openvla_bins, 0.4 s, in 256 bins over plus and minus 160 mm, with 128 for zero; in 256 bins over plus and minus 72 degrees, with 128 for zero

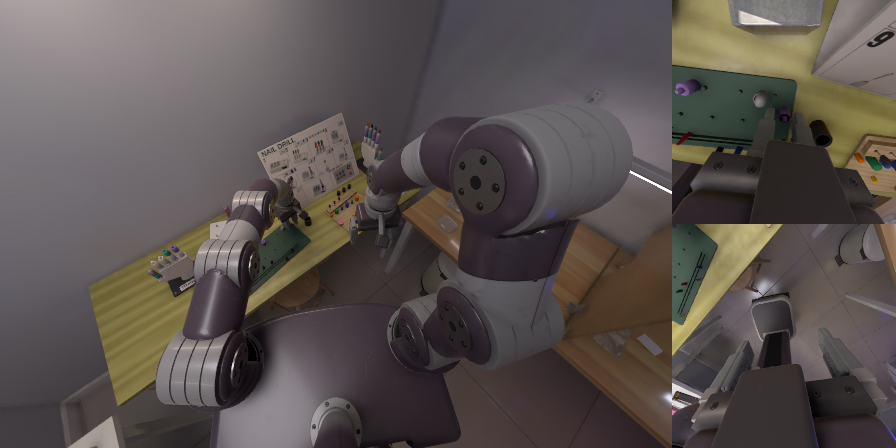R 96 33 645, 0 54 84, 99 -12 8, 94. L -187 -3 1015, 0 55 84, 73 -57 38, 27. Base. Camera 1676, 0 -54 -84

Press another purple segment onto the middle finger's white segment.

128 128 128 128 128 128 255 128 133 137 128 128 128 73 128 128 128
